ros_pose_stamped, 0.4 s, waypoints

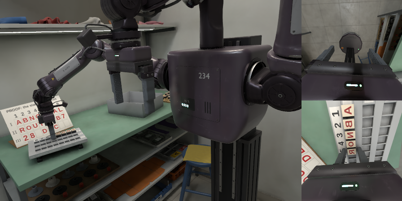R 427 -678 63, -1 2 -100, 13 99 2, 38. L 375 7 344, 0 0 -100, 0 -100 0, 110. Base. Camera 616 375 469, -60 -75 -27, -76 64 -8
right_pose: {position: {x: 0.4266, y: -0.6778, z: 0.0634}, orientation: {x: -0.066, y: -0.998, z: -0.011, w: 0.005}}
right_gripper: {position: 0.0375}
left_pose: {position: {x: 0.3752, y: 0.0073, z: 0.3436}, orientation: {x: -1.000, y: 0.000, z: 0.001, w: 0.001}}
left_gripper: {position: 0.1100}
base: {forward: 0.0000, left: 0.0000, turn_left: 0.000}

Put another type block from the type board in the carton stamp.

right_pose: {position: {x: 0.4167, y: -0.6875, z: 0.1224}, orientation: {x: -0.066, y: -0.998, z: -0.010, w: 0.003}}
left_pose: {position: {x: 0.3752, y: 0.0073, z: 0.3435}, orientation: {x: -1.000, y: 0.000, z: 0.001, w: 0.000}}
base: {forward: -0.0001, left: 0.0001, turn_left: 0.000}
